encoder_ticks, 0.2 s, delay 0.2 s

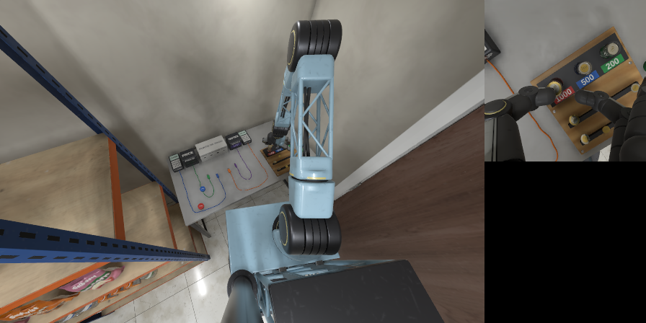R joints 8 51 -3 119 6 -8 92, 676 -130 907, 31 -10 -95, -31 -95 0, 27, tips 0 -26 158, 30 121 160, 0 24 160, -30 124 157. Torso joints 690. Base. Camera 7 194 1827, 52 -8 -85, -14 -99 0
2145,2624,2018,3399,2115,1955,3097,27,0,-26,158,30,121,160,0,24,160,-30,124,157,690,0,0,2048

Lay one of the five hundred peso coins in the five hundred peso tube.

2282,2659,2050,3322,2044,2110,3049,27,0,-26,158,30,126,156,0,24,160,-30,124,157,690,0,0,2048
